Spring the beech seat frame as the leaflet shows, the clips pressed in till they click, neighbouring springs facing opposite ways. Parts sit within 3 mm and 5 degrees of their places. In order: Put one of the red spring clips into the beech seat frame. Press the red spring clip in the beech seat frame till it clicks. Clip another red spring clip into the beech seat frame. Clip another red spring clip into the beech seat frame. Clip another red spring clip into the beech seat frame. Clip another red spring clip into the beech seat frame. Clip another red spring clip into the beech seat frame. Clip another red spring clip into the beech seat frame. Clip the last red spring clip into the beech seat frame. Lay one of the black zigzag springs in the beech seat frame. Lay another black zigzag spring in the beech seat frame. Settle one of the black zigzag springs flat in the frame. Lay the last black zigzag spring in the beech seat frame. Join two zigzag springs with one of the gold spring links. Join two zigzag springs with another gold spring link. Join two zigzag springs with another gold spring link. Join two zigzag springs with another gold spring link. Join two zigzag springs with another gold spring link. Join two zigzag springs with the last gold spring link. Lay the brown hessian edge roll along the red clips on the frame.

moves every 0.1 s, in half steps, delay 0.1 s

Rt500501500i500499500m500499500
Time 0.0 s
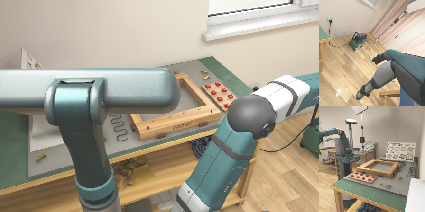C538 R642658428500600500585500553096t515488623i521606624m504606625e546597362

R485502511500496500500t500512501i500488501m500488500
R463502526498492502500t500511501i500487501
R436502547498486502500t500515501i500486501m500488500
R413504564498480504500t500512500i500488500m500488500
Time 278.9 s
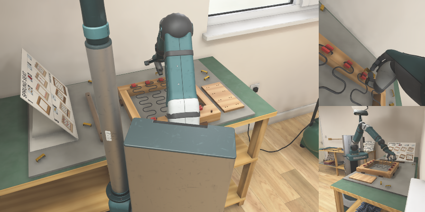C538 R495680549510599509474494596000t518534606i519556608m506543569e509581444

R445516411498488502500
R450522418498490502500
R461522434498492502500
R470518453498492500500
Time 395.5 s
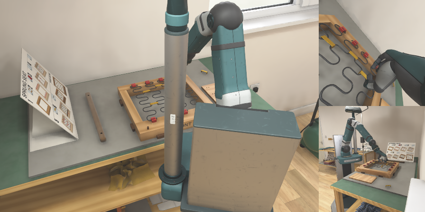C538 R515682537508600505461499592011t518529607i518565608m507544574e544573445

hold
hold
R515504519500506502500t499493500i499507499
R532510540500512502500
R549516562498516502500
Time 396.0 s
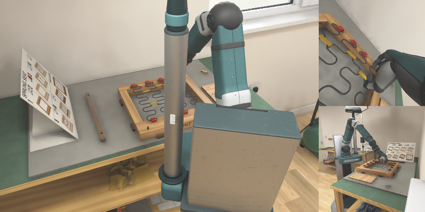C538 R517682540507600505463498593015t518526607i517568608m507544574e545574446

R560518573500518502500
R566520579500520504500
R568520579500520504500
R568520581500520504500
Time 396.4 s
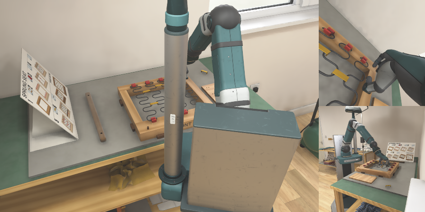C538 R528686554506600503476499597021t517522607i517572607m507544574e546579456

R568520581500520504500
R568520581500518504500
R570520581502518504500
R570520583502516504500
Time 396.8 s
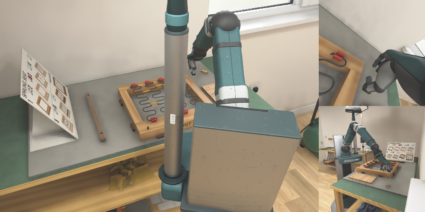C538 R541690571503600501489499599021t517522607i517572607m507544574e550587467

R568522581502516504500
R566520579502514504500
R562518573502514502500
R549514558502510502500
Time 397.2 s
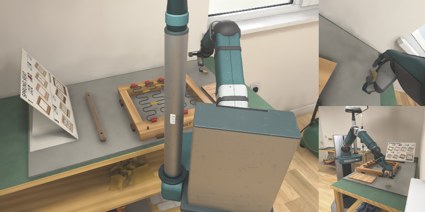C538 R554695587501600501501499600021t517522607i517572607m507544574e555599479

R536510540502508502500
R519504521
hold
hold
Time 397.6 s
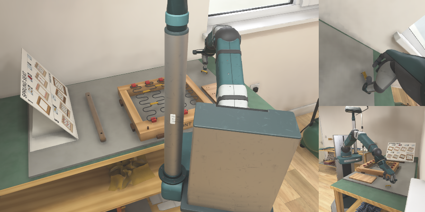C538 R560696594500600502505498600021t517522607i517572607m507544574e558607484

R502500500500500500500
hold
hold
hold
R502518500
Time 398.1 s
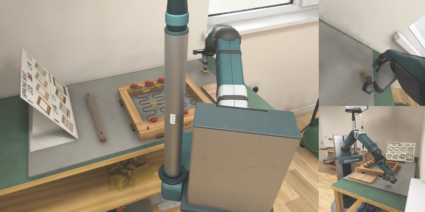C538 R560696594500600502505498600021t517522607i517572607m507544574e558608484

R502536500
R502544500
R504536502
R512522505500502500500
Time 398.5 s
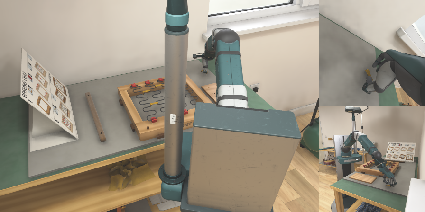C538 R561703594500600501505499600021t517522607i517572607m507544574e558610486

R521510511500504500500
R521502515
R519500519500502500500
R515500523500502500500
